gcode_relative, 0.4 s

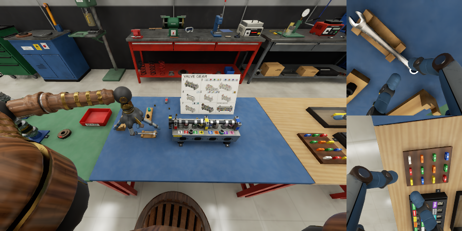R 500 -796 257, 0 0 -100, 74 -67 0, 39, tips 0 -29 179, 145 0 158, 0 29 178, -140 0 163. L 498 323 63, 0 0 -100, -99 -16 0, 26, tips 0 23 179, 146 0 158, 0 -22 179, -142 0 162. Base. Head 10 48. Camera 112 12 689, 65 12 -75, 18 -98 0

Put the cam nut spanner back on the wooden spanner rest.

T1 G91 G1 X0.0 Y0.0 Z0.0 A0.0 B0.0 C0.0 S38.7
T2 G91 G1 X-0.2 Y0.7 Z-5.3 A0.0 B0.0 C0.0 S26.4
T2 M100 (ring) -1.2 0.0 -0.2
